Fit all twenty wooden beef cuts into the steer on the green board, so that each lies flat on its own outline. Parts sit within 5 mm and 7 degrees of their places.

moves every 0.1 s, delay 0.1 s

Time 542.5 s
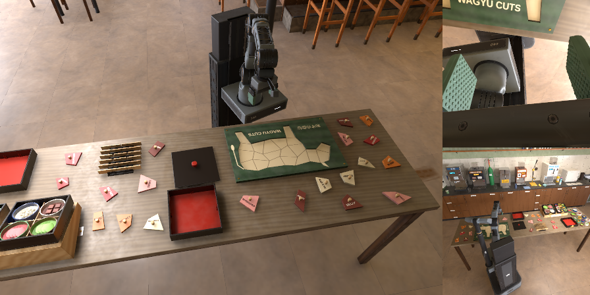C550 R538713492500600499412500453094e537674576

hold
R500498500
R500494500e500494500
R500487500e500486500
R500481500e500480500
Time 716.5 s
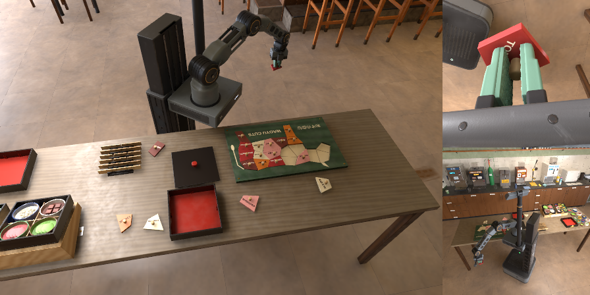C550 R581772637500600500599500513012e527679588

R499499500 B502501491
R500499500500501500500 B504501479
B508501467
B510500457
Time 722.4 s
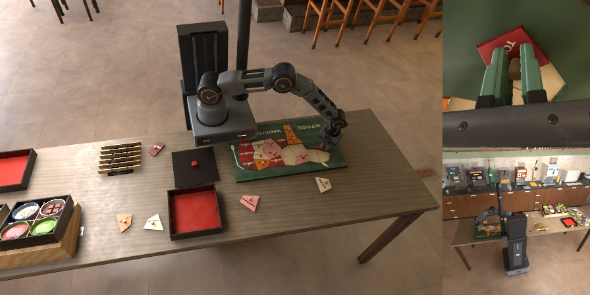C550 R626788485500600500573500431012e557689496

hold
R499500500500500500511
R499494500
R500484500
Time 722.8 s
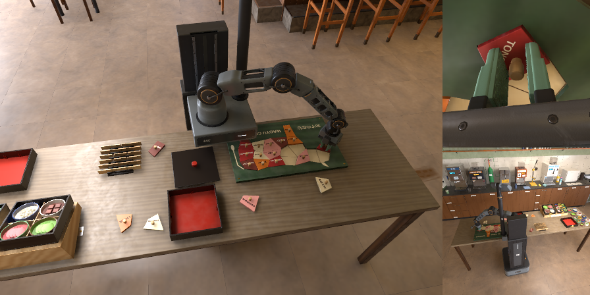C550 R625788485500600500573500431021e557689496

R499478493
R496479483
R492484470
R489489459
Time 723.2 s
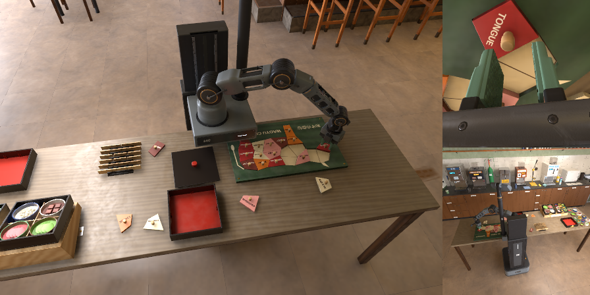C550 R624779480500600500573500431032e555683494

R487494452
R486497450
R486499451
R487499451500499500500
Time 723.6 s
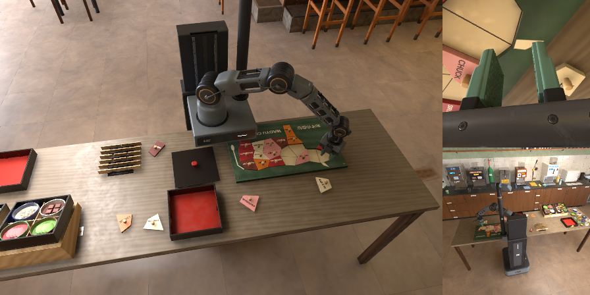C550 R619777460500600500573500431032e552681485

R487501450
R487502450
R487505455
R490508462
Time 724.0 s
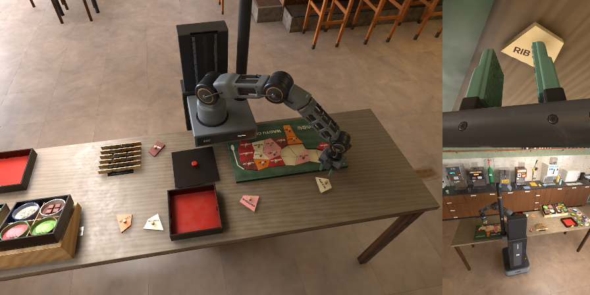C550 R613778439500600500573500432032e549684474

R493511474
R496513486
R498510494
hold
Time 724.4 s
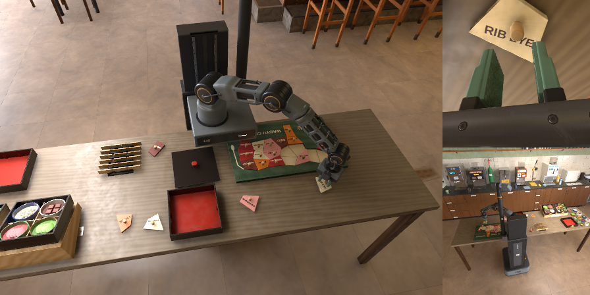C550 R610782429500600500573500432032e547690468

hold
hold
R501501502500499500500
R506507505
R511513509500500500490
